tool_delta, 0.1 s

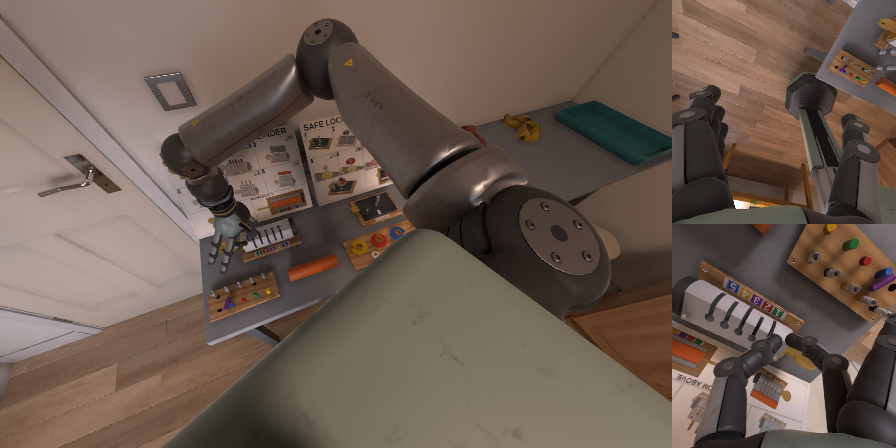R -260 567 330, 1 100 0, -53 1 -85, 3, tips 0 -11 145, 23 102 130, 0 9 146, -23 102 130. L -504 261 16, 0 100 0, 75 0 66, 126, tips 0 76 145, 23 -74 147, 0 -74 147, -23 -74 147. Base. Head -41 56. Camera 691, 0 83 56, 100 0 0

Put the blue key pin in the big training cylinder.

R500500500500500500501t500500500i500501500m500500500r500501500 L500500500500500500500
